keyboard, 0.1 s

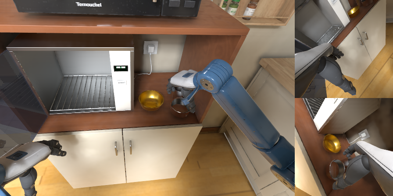R 196 535 537, 21 96 16, -56 -2 83, 126, tips 21 -7 177, 34 140 178, 9 140 178, -14 57 94, -30 55 85. L -322 631 220, 0 100 1, -23 1 -97, 136, tips 21 16 175, 30 -149 177, 6 -149 178, -18 -150 173, -40 -147 146. Camera 1445, 5 71 71, 100 -6 0

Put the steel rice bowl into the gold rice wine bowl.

R> d2 f11 w4 x4 thumb 1 2 0 index 0 -1 0 middle 0 -1 0
